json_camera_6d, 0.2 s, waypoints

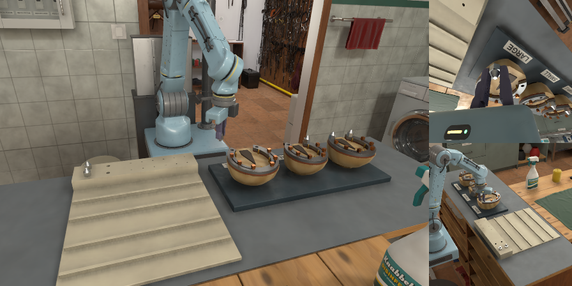R 22 -33 854, -4 90 43, 41 -38 83, 17. Base. Camera 486, 3 -90 -44
{"arm": {"position": [0.022, -0.033, 0.854], "rotation": [-0.913, -0.211, 0.349, 0.406, -0.379, 0.832], "gripper": 0.017}, "base": [0.000, 0.000, 0.000]}

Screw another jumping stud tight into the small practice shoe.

{"arm": {"position": [0.073, -0.038, 0.858], "rotation": [-0.958, -0.153, 0.241, 0.283, -0.412, 0.866], "gripper": 0.000}, "base": [0.000, 0.000, 0.000]}
